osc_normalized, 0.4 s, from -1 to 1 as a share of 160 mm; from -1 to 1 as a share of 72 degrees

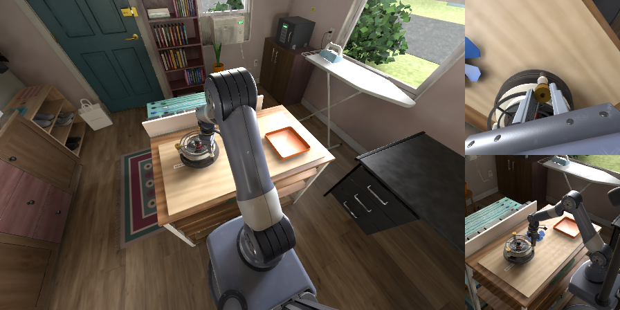R 551 31 166, 0 0 -100, -87 50 0, 28. Base. Head -22 52. Camera 12 125 796, 57 -23 -79, -37 -93 0

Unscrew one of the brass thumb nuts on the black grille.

[0.003, -0.001, -0.006, -0.003, -0.002, 0.664, 0.63, 0.000, 0.000, 0.000, 0.000, 0.000]
